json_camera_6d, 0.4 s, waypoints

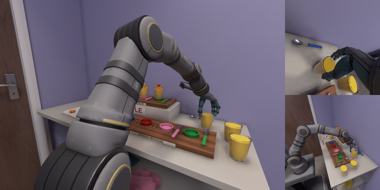R 294 86 602, 0 98 21, 97 -5 23, 57, tips 13 7 105, 20 77 106, 6 77 105. Base. Camera 283, 0 -98 -21
{"arm": {"position": [0.294, 0.086, 0.602], "rotation": [-0.238, -0.202, 0.950, 0.971, -0.050, 0.233], "gripper": 0.057, "thumb": [0.013, 0.007, 0.105], "index": [0.020, 0.077, 0.106], "middle": [0.006, 0.077, 0.105]}, "base": [0.000, 0.000, 0.000]}

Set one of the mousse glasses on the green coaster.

{"arm": {"position": [0.294, 0.095, 0.604], "rotation": [-0.238, -0.208, 0.949, 0.971, -0.054, 0.232], "gripper": 0.066, "thumb": [0.013, 0.000, 0.104], "index": [0.020, 0.079, 0.106], "middle": [0.006, 0.079, 0.105]}, "base": [0.000, 0.000, 0.000]}
